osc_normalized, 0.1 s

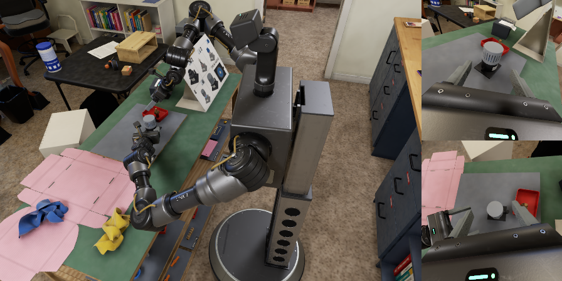R 570 -211 200, 67 7 -74, 10 -99 0, 86. L 570 -121 100, 31 -89 -33, -94 -33 0, 85. Base. Camera 37 776 968, 18 -70 -69, -98 -21 -4

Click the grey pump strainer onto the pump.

done
